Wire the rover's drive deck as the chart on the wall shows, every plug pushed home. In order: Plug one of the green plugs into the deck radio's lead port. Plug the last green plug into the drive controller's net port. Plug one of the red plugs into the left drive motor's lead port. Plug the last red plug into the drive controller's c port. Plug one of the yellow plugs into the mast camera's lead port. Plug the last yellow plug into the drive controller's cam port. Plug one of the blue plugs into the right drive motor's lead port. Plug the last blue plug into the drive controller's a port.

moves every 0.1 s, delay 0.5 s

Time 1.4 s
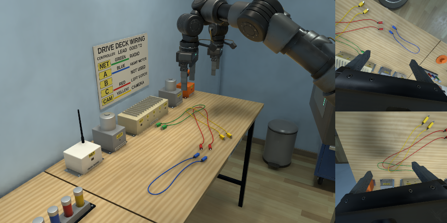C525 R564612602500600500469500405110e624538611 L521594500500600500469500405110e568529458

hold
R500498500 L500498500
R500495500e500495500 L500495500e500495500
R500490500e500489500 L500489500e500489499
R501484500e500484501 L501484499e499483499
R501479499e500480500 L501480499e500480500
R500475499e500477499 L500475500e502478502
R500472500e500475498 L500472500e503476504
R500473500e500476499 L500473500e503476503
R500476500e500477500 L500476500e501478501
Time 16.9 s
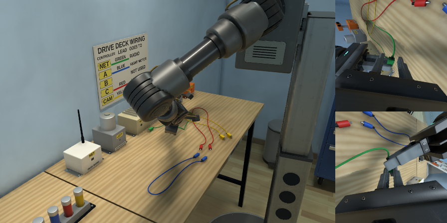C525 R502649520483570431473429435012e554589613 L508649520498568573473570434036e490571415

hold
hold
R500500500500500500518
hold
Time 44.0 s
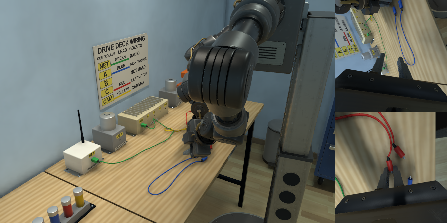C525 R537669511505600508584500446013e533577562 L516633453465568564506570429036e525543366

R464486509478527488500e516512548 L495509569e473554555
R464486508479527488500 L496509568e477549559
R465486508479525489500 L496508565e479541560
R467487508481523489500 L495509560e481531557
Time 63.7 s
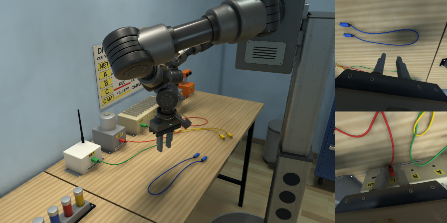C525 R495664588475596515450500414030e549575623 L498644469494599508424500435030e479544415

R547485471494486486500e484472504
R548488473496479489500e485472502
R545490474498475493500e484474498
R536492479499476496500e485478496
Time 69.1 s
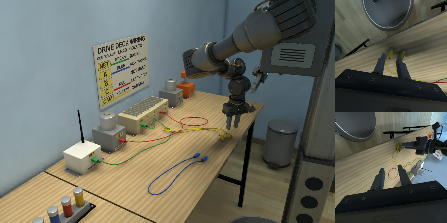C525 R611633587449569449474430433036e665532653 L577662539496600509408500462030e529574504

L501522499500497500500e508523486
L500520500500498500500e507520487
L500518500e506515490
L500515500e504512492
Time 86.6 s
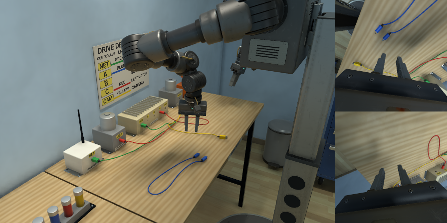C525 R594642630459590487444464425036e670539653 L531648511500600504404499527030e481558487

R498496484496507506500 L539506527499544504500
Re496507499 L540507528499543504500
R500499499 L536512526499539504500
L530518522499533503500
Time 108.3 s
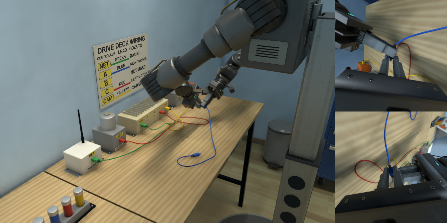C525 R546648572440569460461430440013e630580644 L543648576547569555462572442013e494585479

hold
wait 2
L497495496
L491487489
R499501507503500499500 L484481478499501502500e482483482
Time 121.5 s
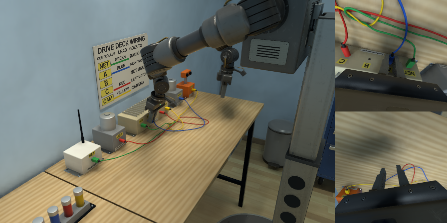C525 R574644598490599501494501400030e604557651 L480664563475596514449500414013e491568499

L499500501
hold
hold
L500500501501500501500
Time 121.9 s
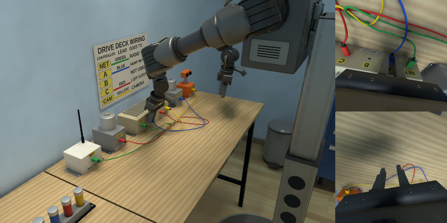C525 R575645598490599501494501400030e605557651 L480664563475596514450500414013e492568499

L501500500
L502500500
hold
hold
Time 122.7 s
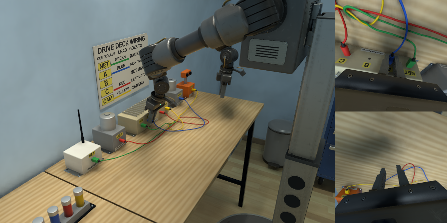C525 R574645599490600501493501400030e605557651 L480664563474595515450500414013e491569498

hold
hold
hold
hold
L503493498500500499500
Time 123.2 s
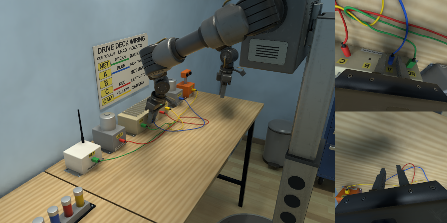C525 R574645599490600501493501400030e604557651 L481664563474595515450500414034e491569498

L508481494499500498500
L522474487496502493500
L540475476491504486500e491486497
L549477471489513485500e492488496
L545478473492526491500e490487493
L535480480496531496500e489482495
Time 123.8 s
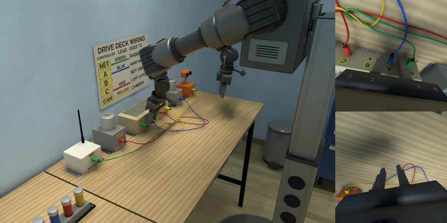C525 R574645599490600501494500400030e604557651 L482661562475596515450500414035e490568497

L525485485498526498500e491481499
L515490490499517499500
hold
hold
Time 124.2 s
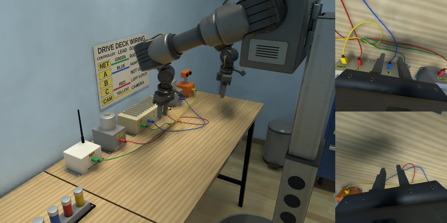C525 R574645599490600501494500400030e605557651 L497653554491599507439500421035e487564495

hold
hold
hold
hold
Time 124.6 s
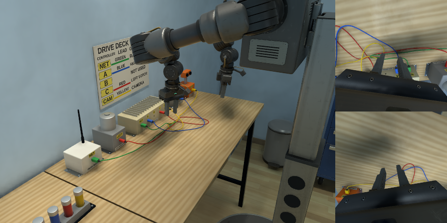C525 R574645599490600501494501400030e604557651 L506647549495600507417500444035e483558493

hold
hold
hold
hold
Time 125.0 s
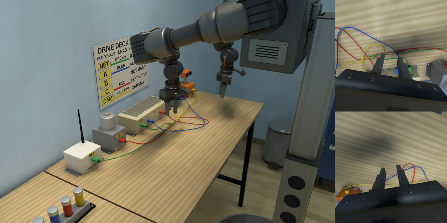C525 R574645599490600501494501400030e604557651 L506647548496600507417500444035e483558493

hold
hold
hold
hold
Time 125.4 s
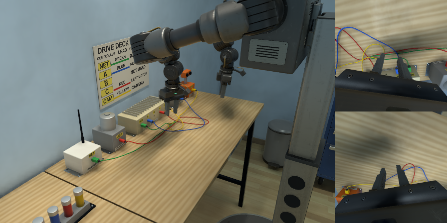C525 R574645599490600501494501400030e604557651 L506647548496600507417500444035e483558493

hold
hold
hold
hold
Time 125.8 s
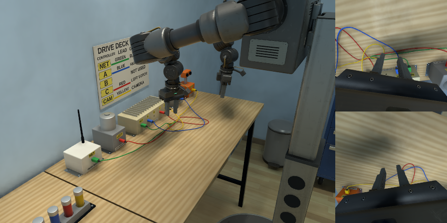C525 R574645599490600501494501400030e604557651 L506647548496600507417500444035e483558493

done
